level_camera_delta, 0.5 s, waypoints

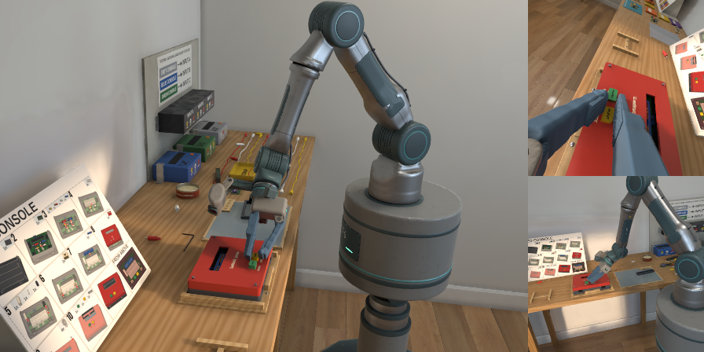R -6 594 1079, -17 64 -75, -98 -7 16, 14. Base. Camera 660, 1 35 94, 100 -4 0

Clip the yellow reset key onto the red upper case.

R500509498500500500491 B500500500
